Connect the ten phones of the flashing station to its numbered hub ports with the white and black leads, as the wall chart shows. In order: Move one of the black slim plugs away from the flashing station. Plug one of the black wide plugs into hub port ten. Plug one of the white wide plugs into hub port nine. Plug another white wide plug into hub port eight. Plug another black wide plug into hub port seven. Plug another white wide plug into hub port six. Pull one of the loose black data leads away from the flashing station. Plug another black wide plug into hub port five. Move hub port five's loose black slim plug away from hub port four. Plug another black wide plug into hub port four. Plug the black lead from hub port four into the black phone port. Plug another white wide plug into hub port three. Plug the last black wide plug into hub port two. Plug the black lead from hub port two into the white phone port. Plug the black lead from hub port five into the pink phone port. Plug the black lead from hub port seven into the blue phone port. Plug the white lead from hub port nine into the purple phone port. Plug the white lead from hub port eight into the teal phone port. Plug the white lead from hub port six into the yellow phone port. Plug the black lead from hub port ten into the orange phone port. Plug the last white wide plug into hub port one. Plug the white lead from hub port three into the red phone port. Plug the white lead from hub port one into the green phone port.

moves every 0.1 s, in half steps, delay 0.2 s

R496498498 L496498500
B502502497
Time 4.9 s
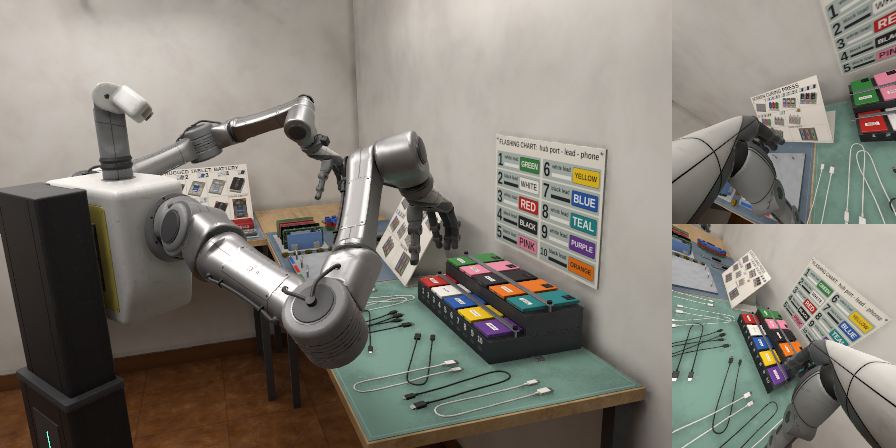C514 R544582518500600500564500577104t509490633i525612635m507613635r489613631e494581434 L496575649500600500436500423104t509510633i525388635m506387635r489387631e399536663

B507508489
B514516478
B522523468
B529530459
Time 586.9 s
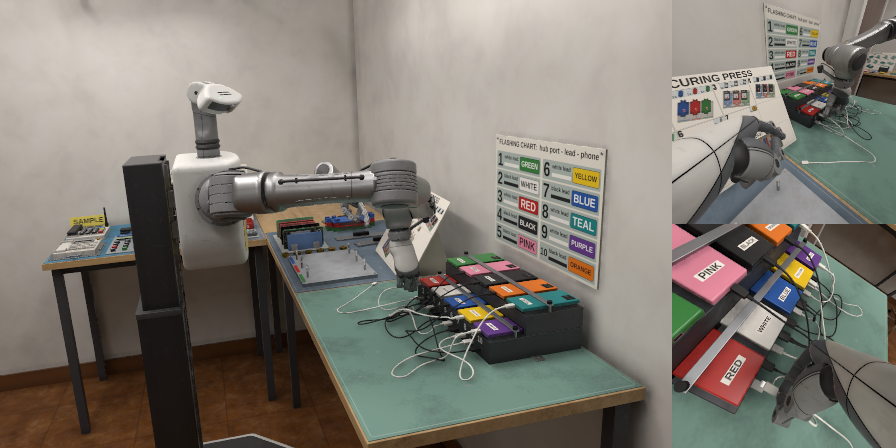C514 R546642628496587549514549414000t518543623i519558624m507547572r489545564e529554548 L505616709484582446404500528000t527414602i531381631m506457570r490459563e413601774

R503500495520498508500
R501500496513498503500
R501500498
R500500500
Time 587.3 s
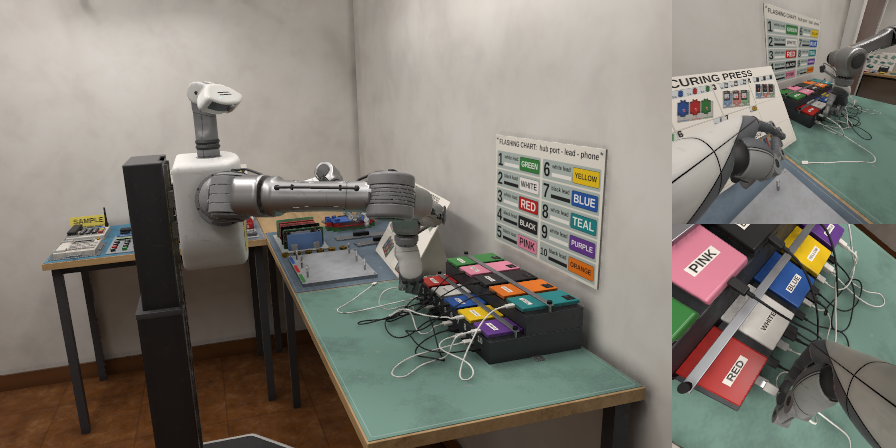C514 R546643628489578562512563423000t518543623i519558624m507547572r489545564e526559538 L506616709484582446404500528000t527414602i531381631m506457570r490459563e413601774

hold
hold
R498498499
hold
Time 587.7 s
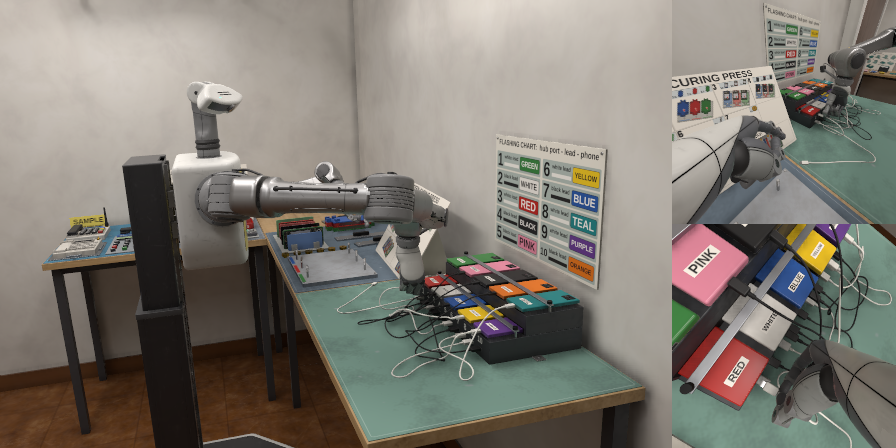C514 R547642628489575565512566426000t518543623i519558624m507547572r489545564e526559537 L506616709484582446404500528000t527414602i531381631m506457570r490459563e413601774

hold
R500498500501500496500
R500496500501500494500
R500496498501500496500
R501498498
R502500500
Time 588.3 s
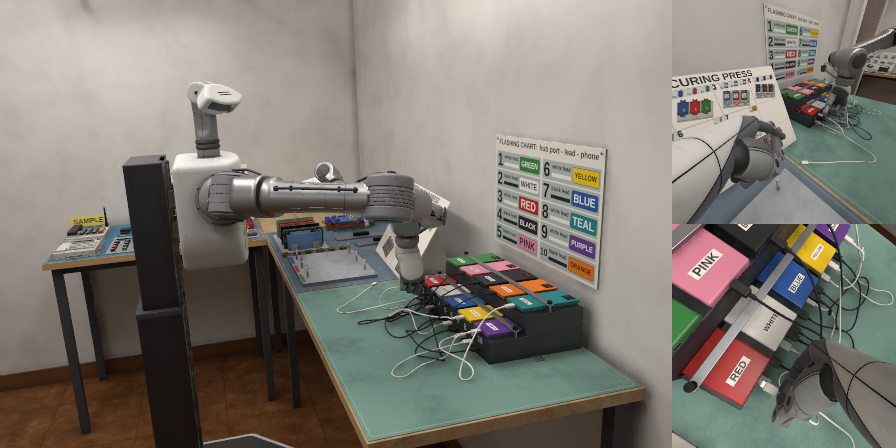C514 R547642628491575565514566426000t518543623i519558624m507547572r489545564e526559537 L506616709484582446404500528000t527414602i531381631m506457570r490459563e413601774

R502500500
R504498499
R504498499
R504498501
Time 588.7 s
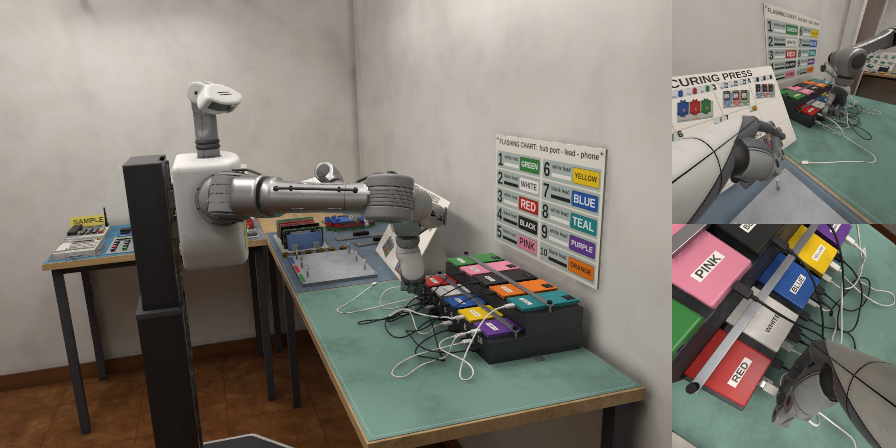C514 R548642628491575566515566426000t518543623i519558624m507547572r489545564e526559537 L506616709484582446404500528000t527414602i531381631m506457570r490459563e413601774

R504498501
hold
hold
hold
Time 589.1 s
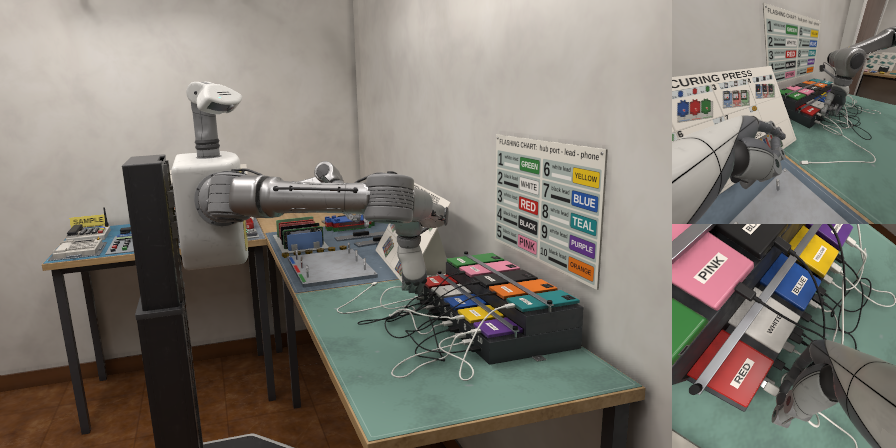C514 R549642629491575566514566426000t518543623i519558624m507547572r489545564e526559538 L505616709484582446404500528000t527414602i531381631m506457570r490459563e413601774

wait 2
R506498499
R508500500
R508500500
R510498500
R513498501500502498500
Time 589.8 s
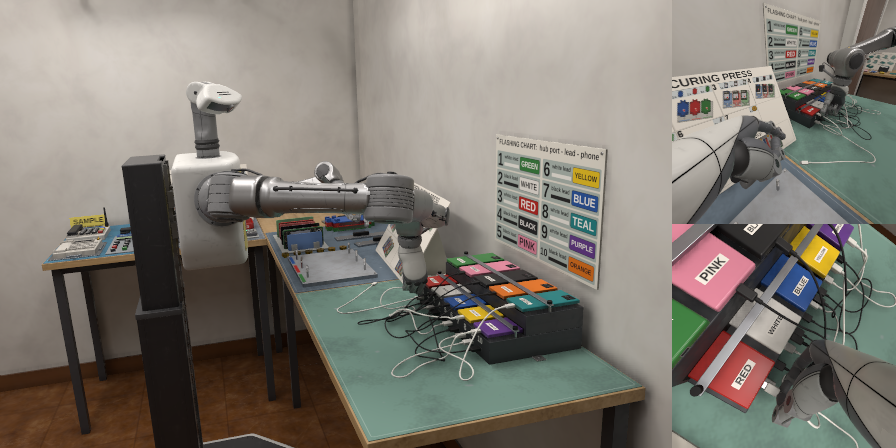C514 R549643629491575566514566426000t518543623i519558624m507547572r489545564e526559538 L505616708484582446404500528000t527414602i531381631m506457570r490459563e414601774

R513498501
R515498501
hold
R510500500
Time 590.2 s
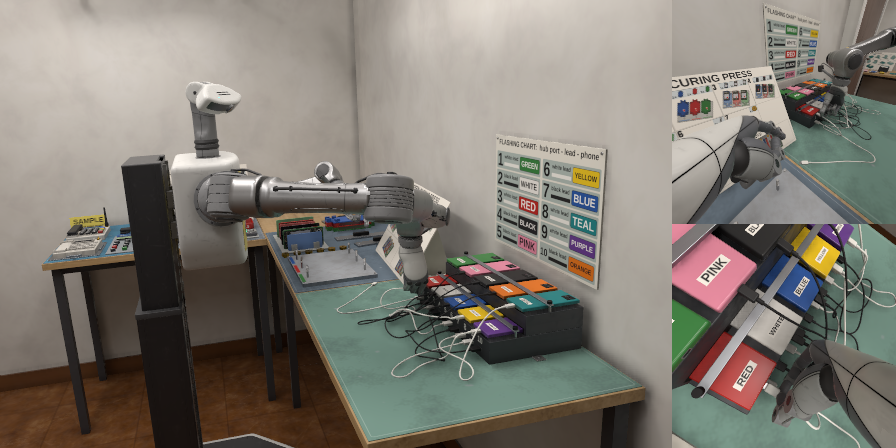C514 R550643629491575565514566426000t518543623i519558624m507547572r489545564e526560538 L505616708484582446404500528000t527414602i531381631m506457570r490459563e414601774

R510498500
hold
R508496500
R504496499
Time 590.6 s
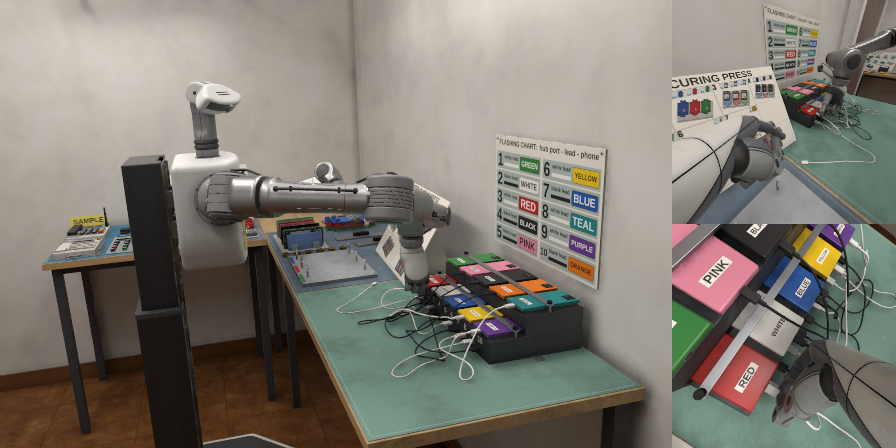C514 R551643629491575565514566426000t518543623i519558624m507547572r489545564e527560539 L505616708484582446404500528000t527414602i531381631m506457570r490459563e414601774

R498496499
R493496497
R493496497
R493498497
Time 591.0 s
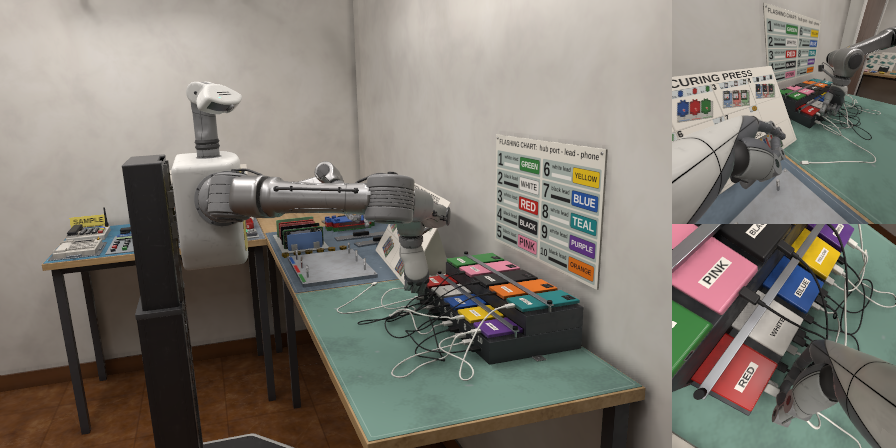C514 R550643629492575565514566426000t518544623i519558624m507547572r489545564e526559538 L506616709484582446404500528000t527414602i531381631m506457570r490459563e414601774

R493498497i501495498m500501500
Ri501494498m500501499r500500499
Rt500506497i501494497m500501498r500501498
Rt501507497i501493496m500501498r500501497
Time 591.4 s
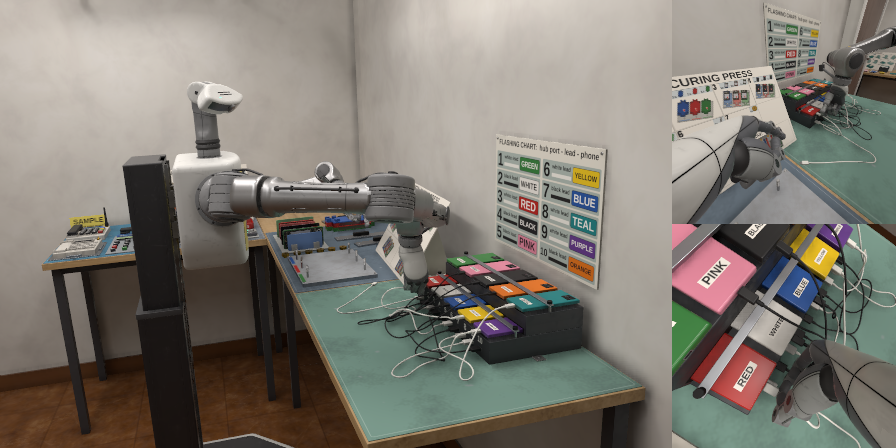C514 R550642629492575565514566426000t518544623i519558624m507548571r489545564e526559538 L506616709484582446404500528000t527414602i531381631m506457570r490459563e413601774

Rt501508497i502492496m500501498
Rt501509497 L496496501
Rt500505497i501496497m500499501r500499502 L488490509504496499500
Rt499497499i499504499m500499506r500498507 L474480521510494498500
Rt499491500i498509500m500497509r500497508 L450464543519490495500
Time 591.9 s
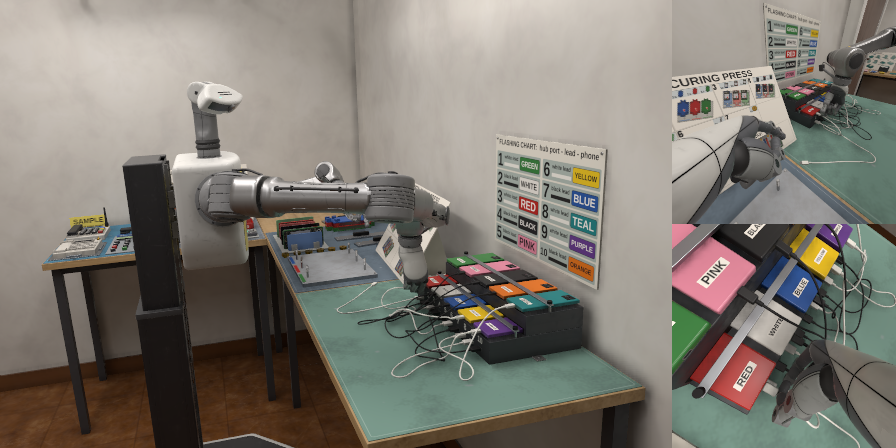C514 R550642629492575565514566426000t518544623i520557624m507549569r489546561e526559538 L505616709484582446404500528000t527414602i531381631m506457570r490459563e413601774

Rt498491500i498510500m499499508r500498507 L430448562527486494500
R497492497i499507501m500499504r500499504 L417440575533484492500
R498484490i500502500m500500502 L412436578535484494500e391400507
R500470482m500501502 L412436578536484498500e398426493
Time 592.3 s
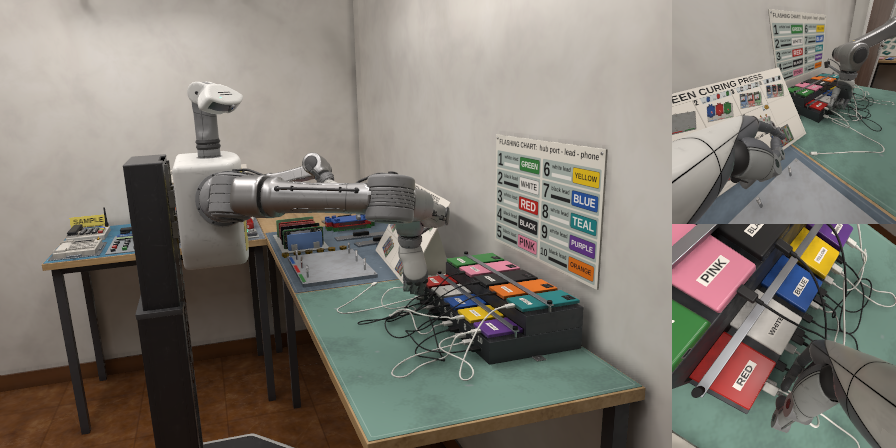C514 R550642629492575565514566426003t517537622i519565624m507546577r489543569e526559538 L496609718491589456402500521000t527414602i531381631m506457570r490459563e400589778

R495458481498496499500 L413436576537482500500e414466485
R474450512486484495500 L417440575535484500500e434494483
R447452556471468488500e527450590 L426446569533486500500e451502485
R434468602455450476500e539444665 L445460554525488502500
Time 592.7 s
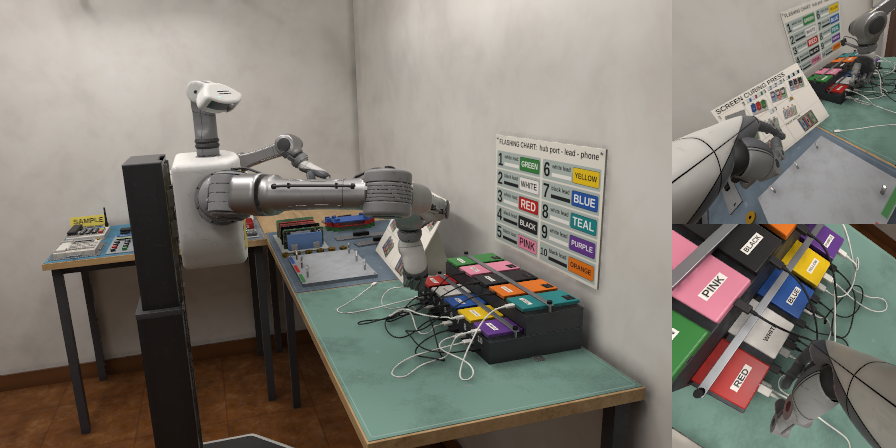C514 R549636626492576565515565426007t517534622i519567624m507547580r489543571e525555535 L478596737500598481400501507000t527414602i531381631m506457570r490459563e376574777

R424492631449438465500e532454721 L464476537515492505500
R420508640451434456500e506464743 L482490519
R420516632458436452500 L495494503502500501500
R425542600471452464500 L497496495
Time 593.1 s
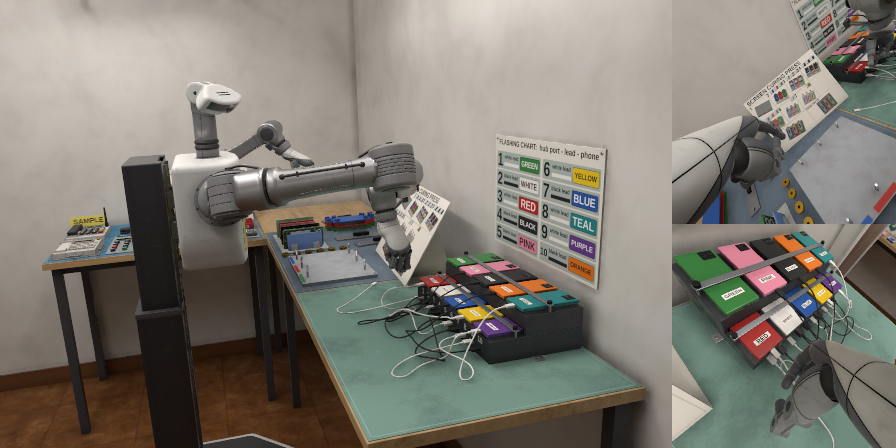C514 R536631643488592537550538422007t517534622i519567624m507547580r489543571e531545566 L466588749501600499400501498000t527414602i531381631m506457570r490459563e368576774

R436564567484472477500
R455562535495486487500
R473544517
R487522505
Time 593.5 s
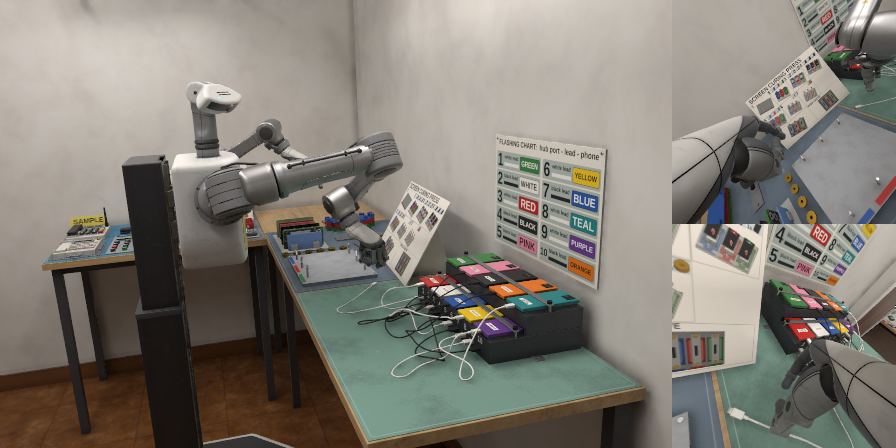C514 R522640665504599513580504441007t517534622i519567624m507547580r489543571e526546606 L465587750500600500400500498000t527414602i531381631m506457570r490459563e368575774

hold
hold
hold
hold
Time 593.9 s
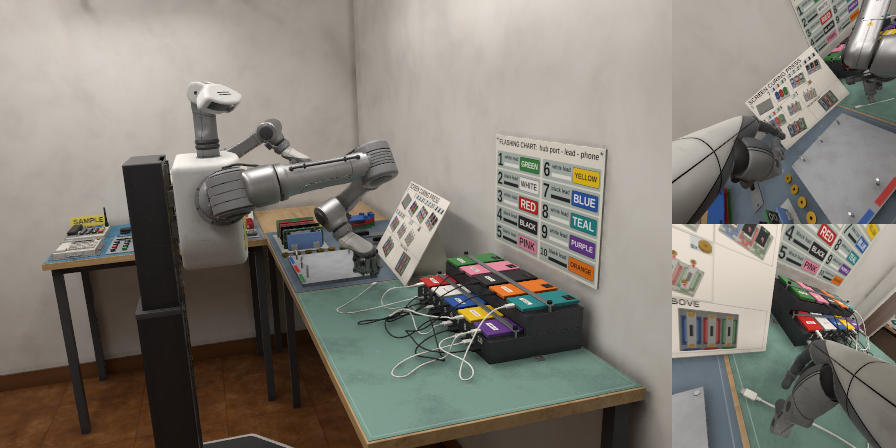C514 R518646667506599513582502443007t517534622i519567624m507547580r489543571e524550611 L465587750500600500400500498000t527414602i531381631m506457570r490459563e368575774

R504512507500502500500
R510528518500506500500
R511542522500506500500
R510548518500504500500
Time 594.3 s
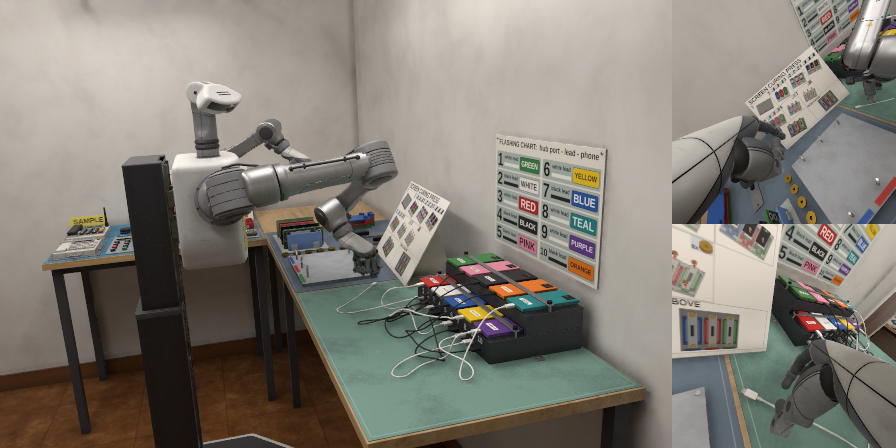C514 R518646668506599513582502443007t517534622i519567624m507547580r489543571e524551612 L465587750500600499400500498000t527414602i531381631m506457570r490459563e368575774

R506538509
R500522502502502500500
R500508498
hold
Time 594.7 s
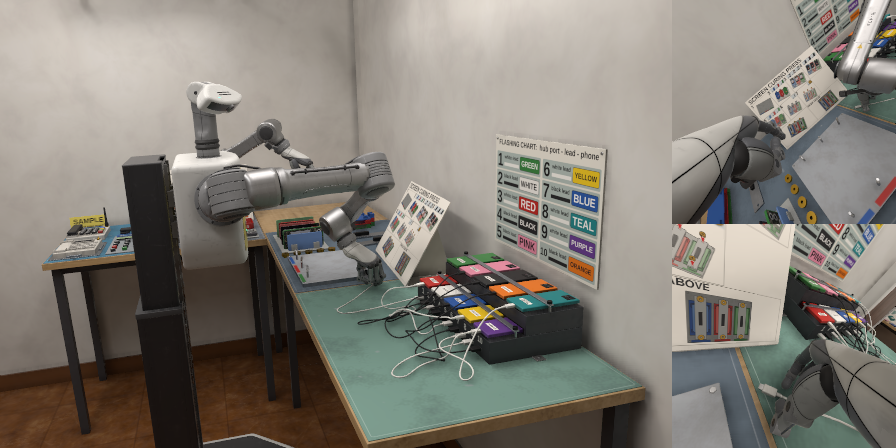C514 R521657672506599512580502440007t517534622i519567624m507547580r489543571e522559616 L465587750500600499400500498000t527414602i531381631m506457570r490459563e368575774

Ri499500501
Ri499501501
Rt500501500i499500501
Rt501504500i500496501
hold
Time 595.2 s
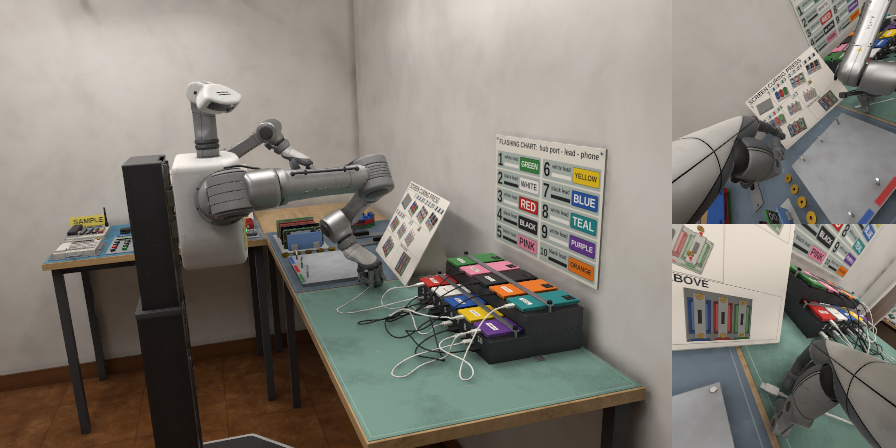C514 R521658672507599512579502439007t517534622i518566623m507547580r489543571e522560616 L465587750500600499400500498000t527414602i531381631m506457570r490459563e368575774

Rt501504500
Rt501504500i501496500
Rt501504500i501496500
Rt500504501i500496501
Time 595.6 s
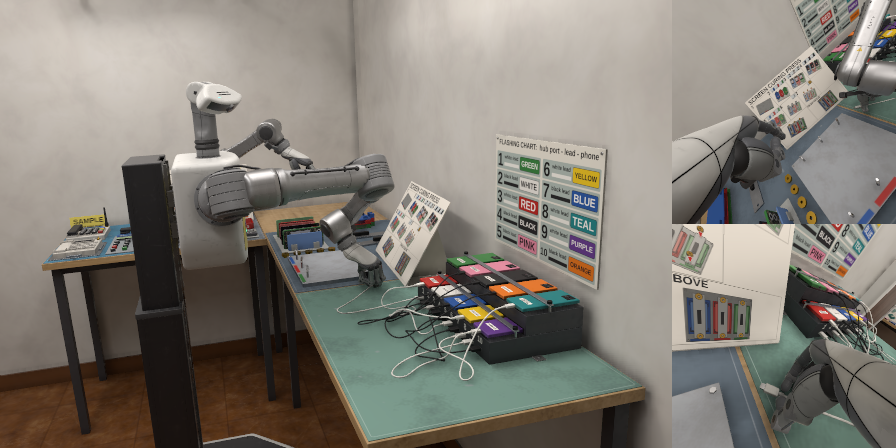C514 R521658672507599512579502439001t518538622i519563623m507547580r489543571e522560616 L465587750500600499400500498000t527414602i531381631m506457570r490459563e368575774

Rt501504500i500497501
Rt501504500i500496501
Rt500502499i500499499
Rt501505498i501496498m500500498r500501499
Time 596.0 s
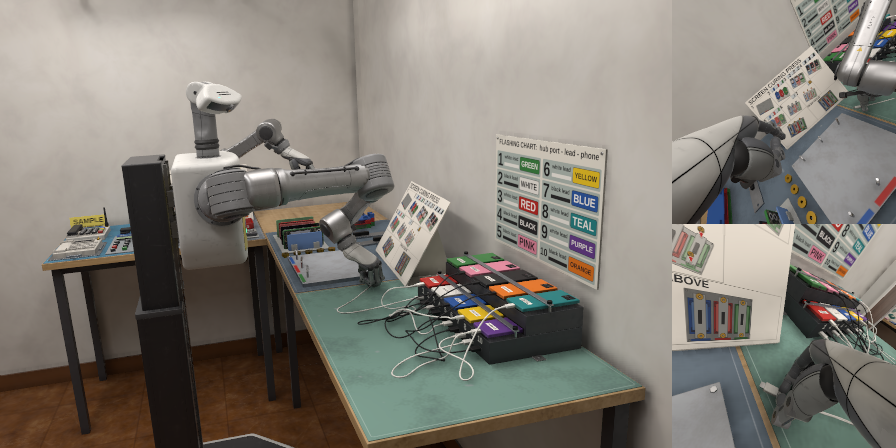C514 R521657672507599513579502439000t518542623i519559624m507547580r489543571e522560616 L465587750500600499400500498000t527414602i531381631m506457570r490459563e368575774

Rt501506498i501495498m500500496r500500497
Rr500500497
Rm500500497r500500497
Rm500500497r500501497
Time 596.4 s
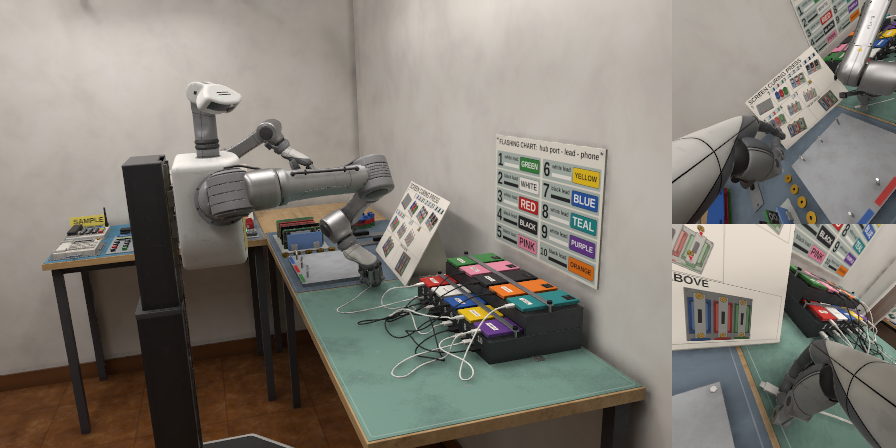C514 R521658672507599513579502439000t518543622i520558623m507547578r489544570e522560616 L465587750500600499400500498000t527414602i531381631m506457570r490459563e368575774

hold
hold
R497494497
R497482497
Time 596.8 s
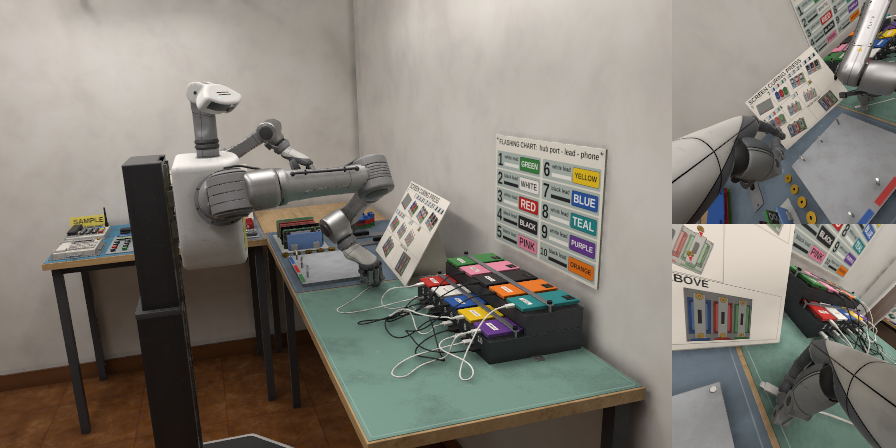C514 R521658672507599513579502439000t518543622i520558623m507547574r489544566e522560616 L465587750500600499400500498000t527414602i531381631m506457570r490459563e368575774

R498466499m500500499r500501499
R500450498t501506497i501494497m500500498r500501498
R503432493500502500500t501507497m500500497r500501498
R508418484500506500500t501508497i501493497m500500497r500501498
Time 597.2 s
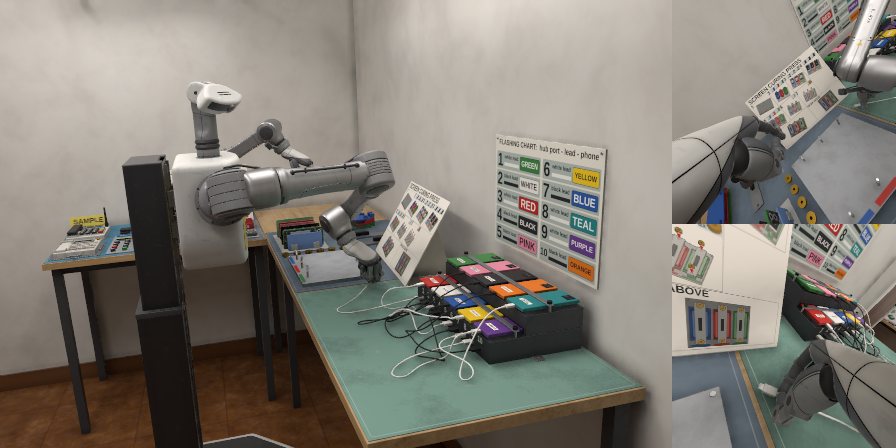C514 R521654672507599513579502439000t518544623i520558624m507547574r489544565e522557616 L465587750500600499400500498000t527414602i531381631m506457570r490459563e368575774

R531426458500520500500t501509497i501492496m500501497r500501498
R554444432500534500500
R568458414500542500500t501509496m500501498r500500498
R573464409498544500500
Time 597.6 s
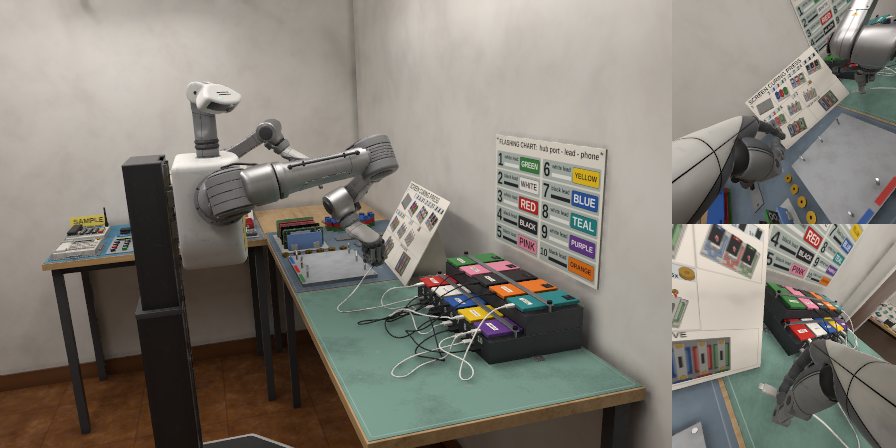C514 R526637666509599512572502431000t518544623i520557624m507548570r489546562e524547609 L465587750500600499400500498000t527414602i531381631m506457570r490459563e368575774

R574466406498546499500
R573466409498546499500
R573468411498544499500
R577474416498542499500t501508497i501493497r499501499
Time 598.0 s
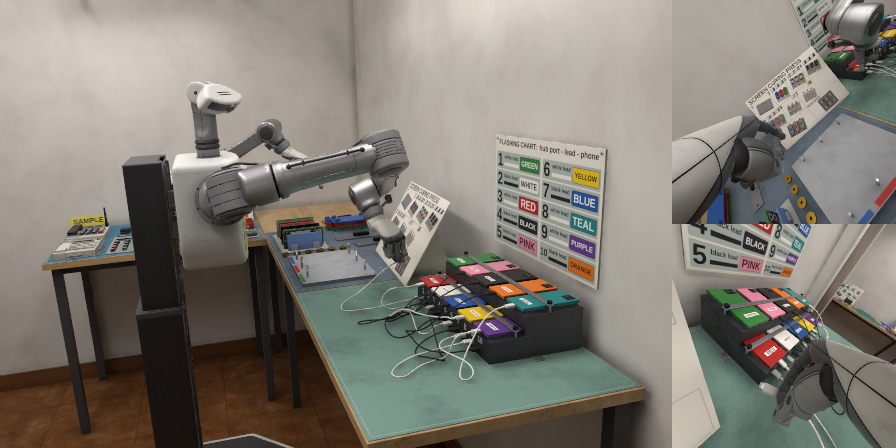C514 R542630647512599508546502411000t518544623i520558624m507549568r489546561e529542593 L465587750500600499400500498000t527414602i531381631m506457570r490459563e368576774

R579494444500530500500t501507497i501494497
R578510471500518500500t501508497i501493497
R560516492500508498500t501509496i502492496
R538516503t501509496
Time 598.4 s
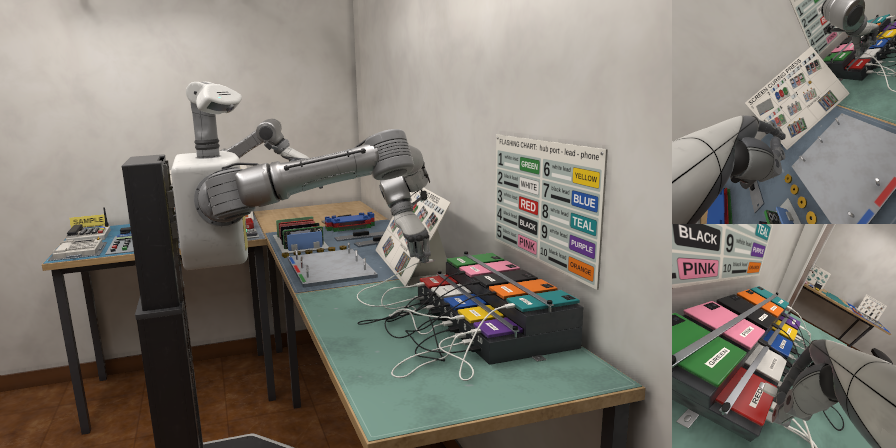C514 R557626633513599505522502403000t518544623i519557624m507549568r489547560e531541581 L465587750500600499400500498000t527414602i531381631m506457570r490459563e368576774

R517508504500500498500t501509496
Rt501509496
R498498499
Rt501507497i500494497
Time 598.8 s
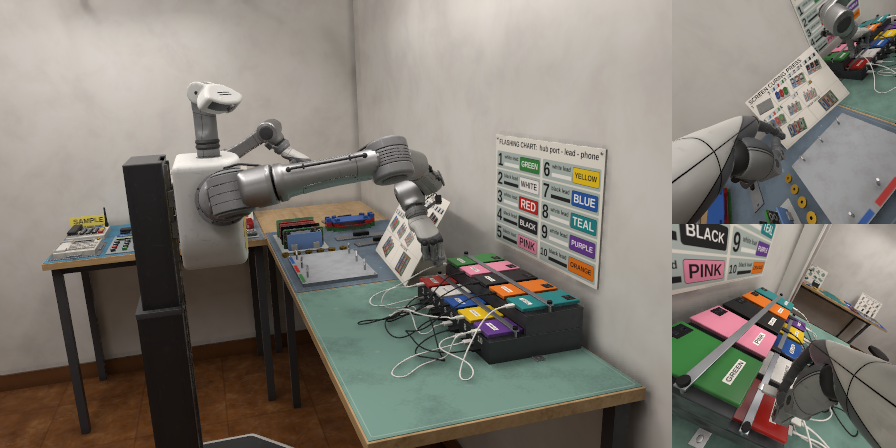C514 R567629633514599503518501402000t518544623i520557624m507549568r488547560e531545583 L465587750500600499400500498000t527414602i531381631m506457570r490459563e368576774

Rt501505498i500496498m500500501r501499501
Rm500499502r501499503
Rm500499503
Rr500499503
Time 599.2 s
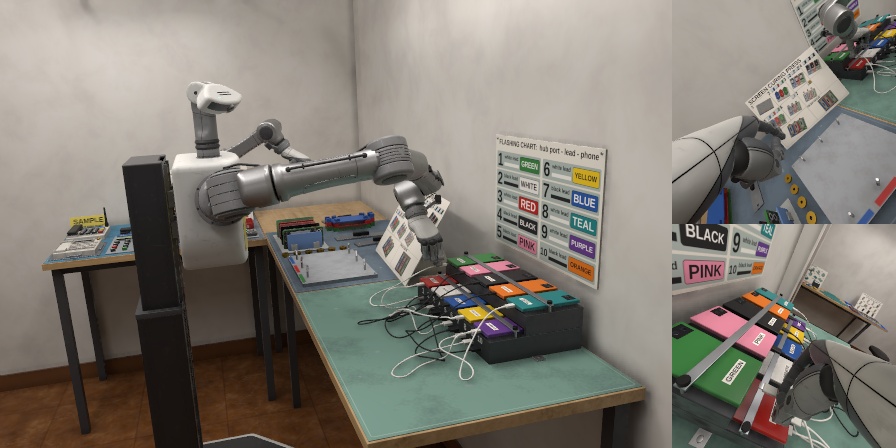C514 R567629633514599503518501402000t518544623i520558624m507549569r489546560e531545583 L465587750500600499400500498000t527414602i531381631m506457570r490459563e368576774

R500498498502500500500
R501498498508500500500
R503498497517502502500
R505498495522502505500
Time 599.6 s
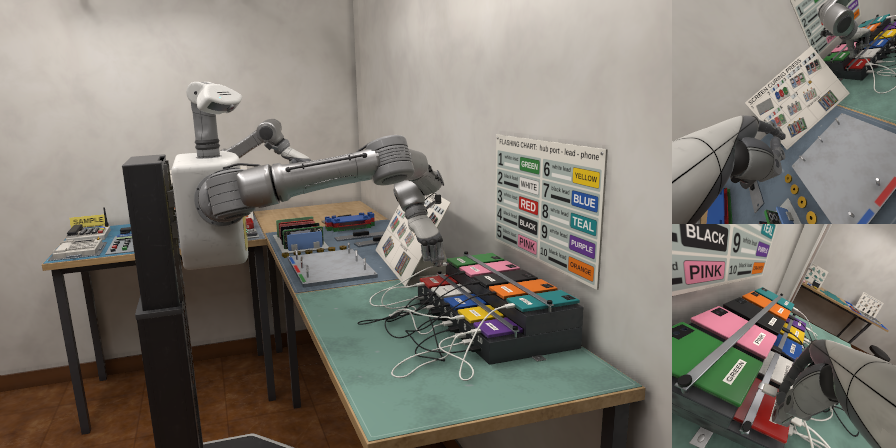C514 R567629633514599504518501402000t518544623i520558624m507548571r489545564e531545583 L465587750500600499400500498000t527414602i531381631m506457570r490459563e368576774

R505500495520502506500
R503500497513502503500
R504498499
R506498501
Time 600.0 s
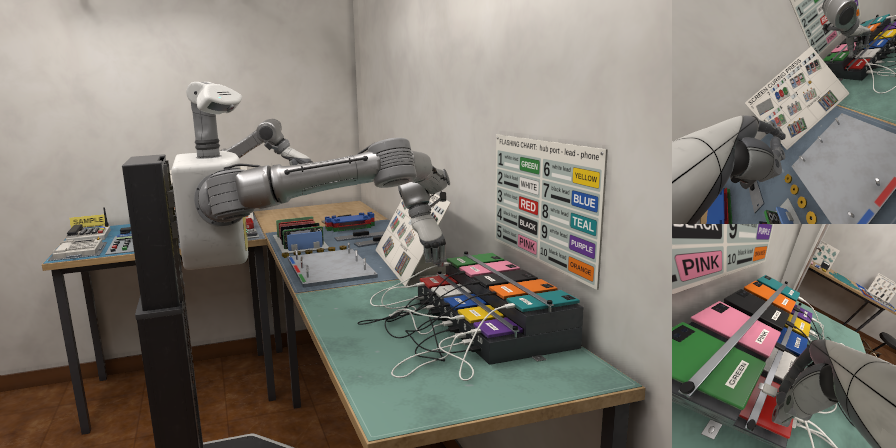C514 R568629633511598518516516403000t518544623i520558624m507548571r489545564e531546575 L465587750500600499400500498000t527414602i531381631m506457570r490459563e368576774

R506498501
R508498500
R508498500i501495498m500500501
Rt501507497i501494497m500501500r500500499
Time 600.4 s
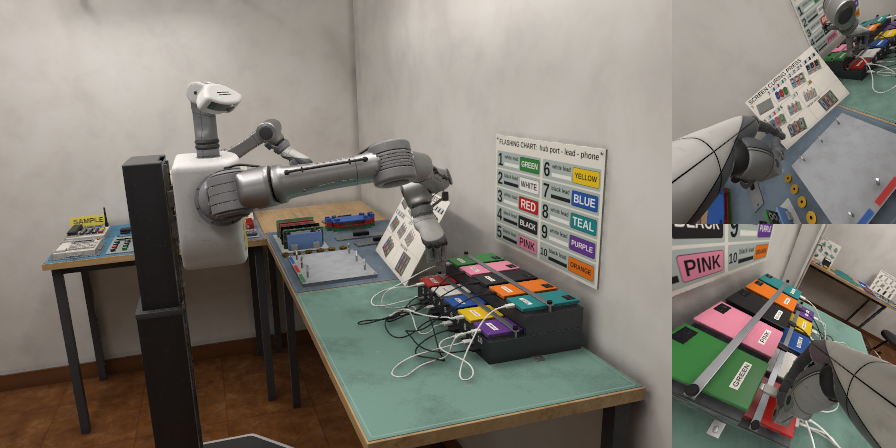C514 R570629634511598519516517403000t518544623i520558624m507548571r489545564e532546575 L465587750500600499400500498000t527414602i531381631m506457570r490459563e368576774

Ri501493496m500501499r500501498
Rt501508497i501492496m500501497
Rt501509496r500501498
Rt501510496i501491495m500500498
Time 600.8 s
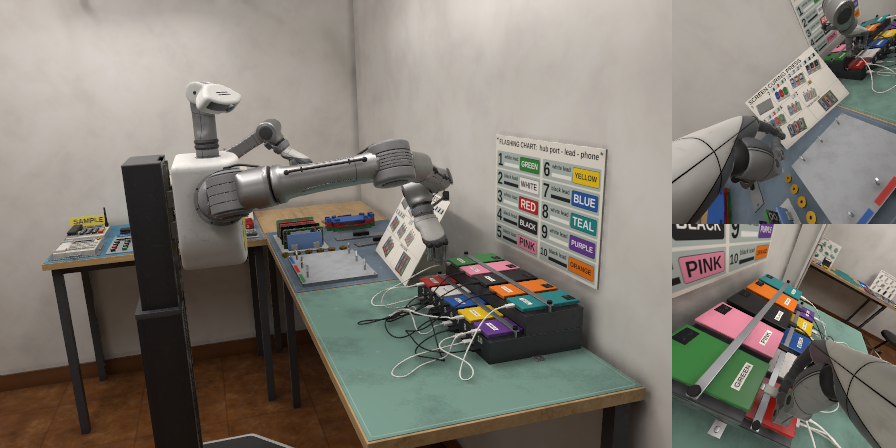C514 R570629634511598519516517403000t518544623i520558624m507548571r489546562e532546575 L465587750500600499400500498000t527414602i531381631m506457570r490459563e368576774

Rt501510496
Rt501510496r500500499
hold
hold
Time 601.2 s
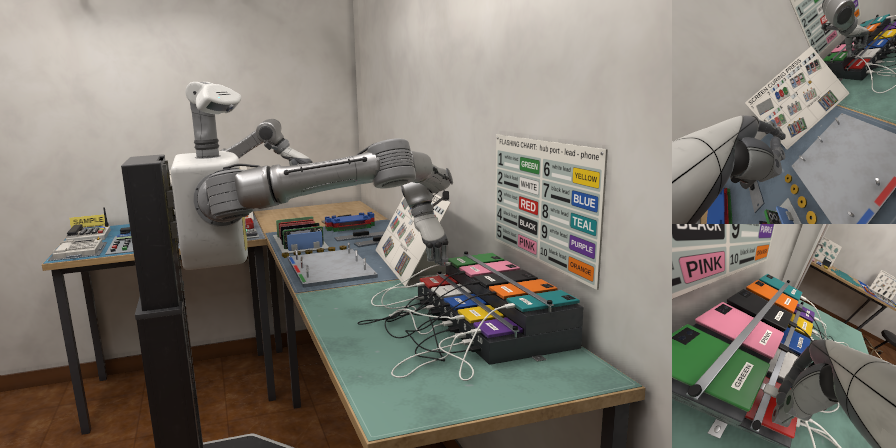C514 R570629634511598519516517403000t518544623i519558624m507549568r489546561e532546575 L465587750500600499400500498000t527414602i531381631m506457570r490459563e368576774

R508500498
R512500499
R514500499
R516502498
R516502500
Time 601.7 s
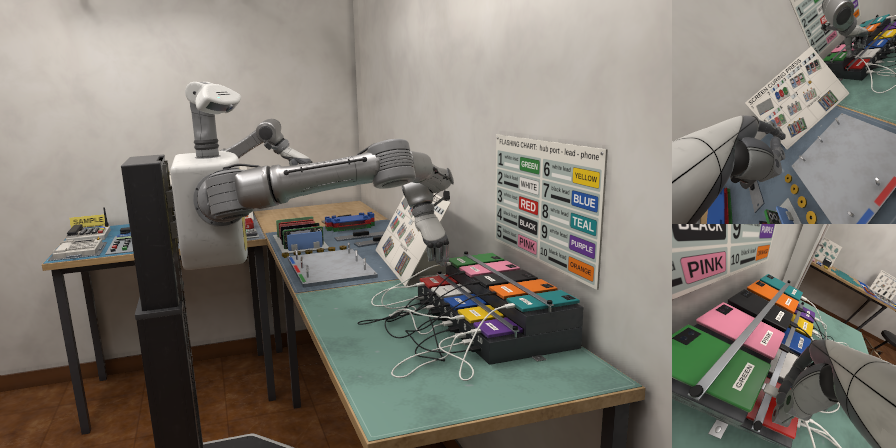C514 R570629634511598519516517403000t518544623i519558624m507549568r489546560e532546576 L465587750500600499400500498000t527414602i531381631m506457570r490459563e368576774

R514502499
hold
R512502499
R508502498
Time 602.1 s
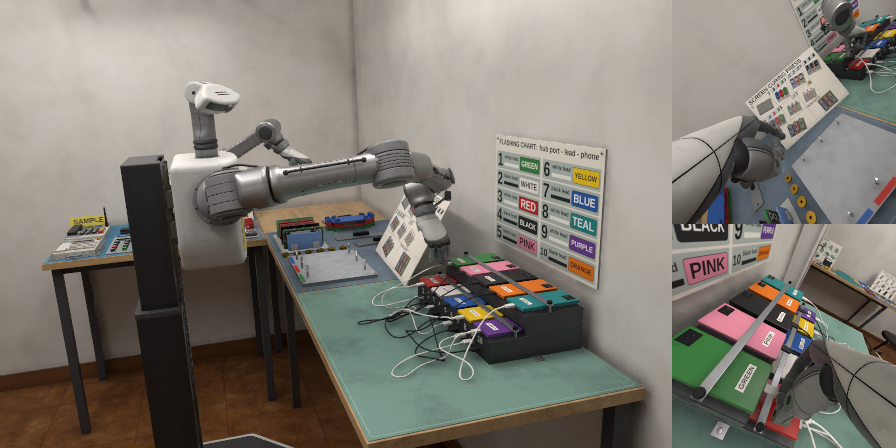C514 R571629634511598519516517403000t518543623i519558624m507549568r489546560e532547576 L465587750500600500400500498000t527414602i531381631m506457570r490459563e368575774

R501500498
R497500497
R493500496
hold
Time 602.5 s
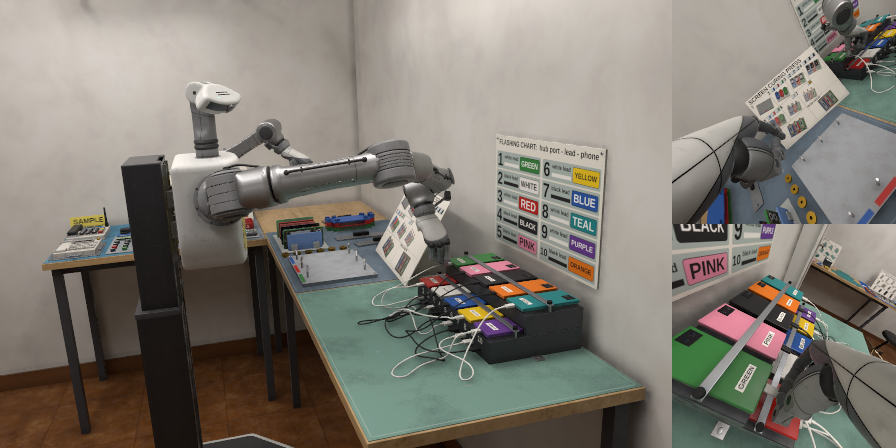C514 R571629634511598519517517403000t518544623i519558624m507549568r489546560e532547576 L465587750500600499400500498000t527414602i531381631m506457570r490459563e368575774

Rt501508496i502492496m500500499
Rt501509496
Rt501509496i502491495
Rt501508497i501492496
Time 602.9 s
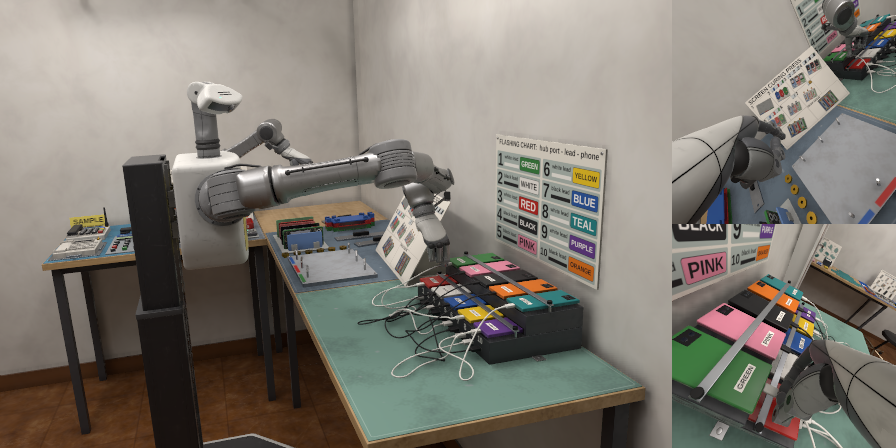C514 R571629634512598519516517403000t518544623i519558624m507549568r489546560e532546575 L466587750500600499400500498000t527414602i531381631m506457570r490459563e368576774

Rt501509496
Rt501509496
Rt501505497i501496497m500499503r500499502
Rt499497499i499503499m500498508r500497506
Rt499491499i499508499m500500509r500498507
Rt498490500i498509500m499500510r500499506
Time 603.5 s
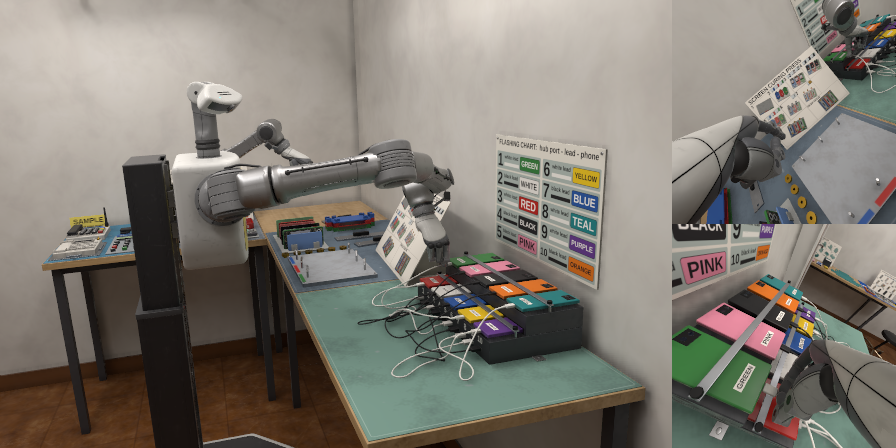C514 R571629634511598519516517403000t518544623i520558624m507548568r489546561e532546575 L465587750500600499400500498000t527414602i531381631m506457570r490459563e368576774

Rt499493500r500500506
R500498498
hold
hold
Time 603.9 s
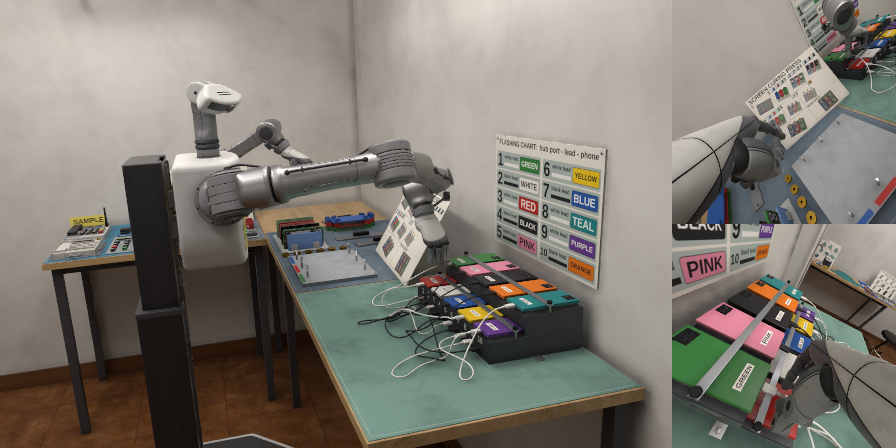C514 R571629634511598519516517403006t517535622i518567623m507547580r489544569e532546575 L465587750500600499400500498000t527414602i531381631m506457570r490459563e368576774

hold
R498496499
R498488499
R495476497
R482454492
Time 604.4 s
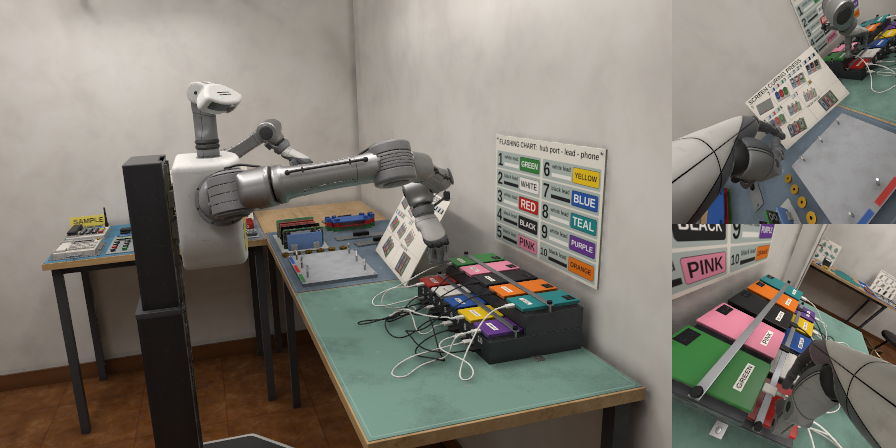C514 R571629634511598519516517403007t517534622i518567624m506547580r489544571e532546575 L465587750500600499400500498000t527414602i531381631m506457570r490459563e368576774

R460438487
R427442470498498499500
R401456454494496499500
R387464438488494501500
